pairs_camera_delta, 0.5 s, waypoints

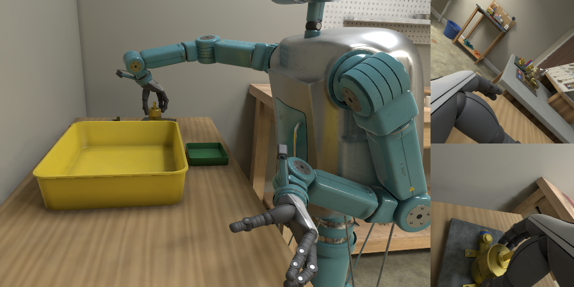R -247 -134 1335, -4 94 33, 63 -23 74, 59, tips 15 10 124, 21 85 126, 4 84 125. L 72 161 500, -79 29 -54, -62 -43 66, 96, tips 15 12 123, 21 -106 124, 4 -106 125. Base. Camera 390, 4 -94 -33

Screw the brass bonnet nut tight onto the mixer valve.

R: position x=+0 y=+0 z=+0 rotation rx=+0.0 ry=+0.1 rz=+0.0 grip=-28 thumb thumb_x=+1 thumb_y=+22 thumb_z=-2 index index_x=+0 index_y=-19 index_z=-2 middle middle_x=+0 middle_y=-13 middle_z=-1 | base forward=+0 left=+0 turn_left=+0.0
